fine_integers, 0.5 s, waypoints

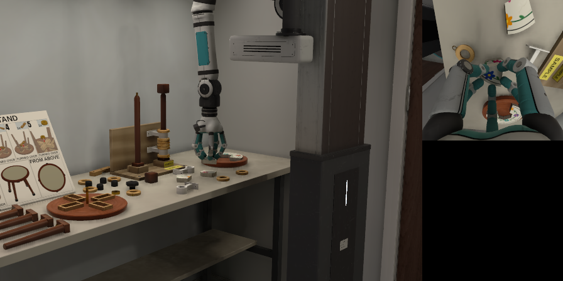R 383 78 832, 0 0 -100, 80 -60 0, 34, tips 0 -24 146, 27 -10 146, 14 18 146, -17 21 146, -27 -6 146. Camera -1083 1571 1260, 69 -70 -17, -71 -70 1
38257,7840,83166,-28132,-13969,-11,3354,0,-2446,14607,2734,-1012,14576,1446,1830,14564,-1673,2057,14556,-2689,-640,14565

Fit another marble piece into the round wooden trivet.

41446,-2167,83181,-31373,-2178,-88,1870,0,-1640,14229,1603,-536,14085,652,822,13968,-826,1099,14000,-1313,-425,13969
